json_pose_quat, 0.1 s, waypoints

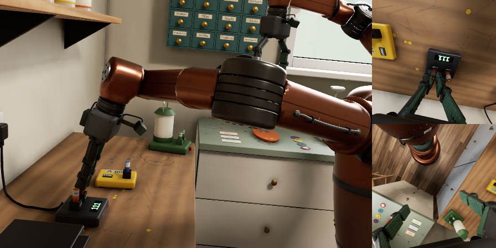R 510 13 343, 0 0 -100, 0 100 0, 138. L 564 646 86, 22 18 -96, -64 77 0, 13. Camera -209 1097 444, 69 -69 -22, -69 -72 9
{"right": {"position": [0.510, 0.013, 0.343], "rotation": [0.001, -0.001, -1.000, -0.001], "gripper": 0.138}, "left": {"position": [0.564, 0.646, 0.086], "rotation": [0.138, -0.339, 0.929, 0.049], "gripper": 0.013}}

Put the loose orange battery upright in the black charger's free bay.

{"left": {"rotation": [0.138, -0.337, 0.930, 0.051], "gripper": 0.028}}
